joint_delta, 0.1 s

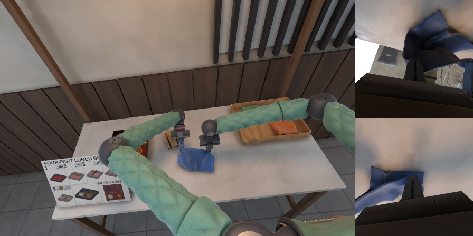R joints 78 5 -104 90 -103 75 -93, 669 231 881, 0 1 -100, 0 -100 -1, 4. L joints 81 49 -111 85 117 -105 38, 662 390 909, -79 -1 -61, 4 -100 -3, 3. Torso joints 798. Base. Camera 46 353 1878, 67 4 -74, -6 -99 -10

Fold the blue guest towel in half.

R520519511546514519520497 L525525504559498518579497 B500500500
